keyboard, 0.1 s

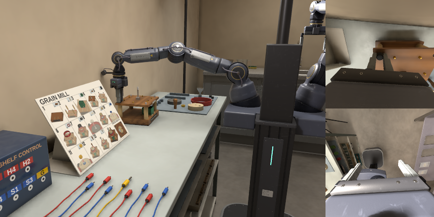R 878 74 1610, 0 100 0, 94 0 -35, 110. L -234 342 1427, 0 100 0, 33 0 94, 19. Base. Camera 474, 0 27 96, 100 0 0

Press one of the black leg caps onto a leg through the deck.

L> z13
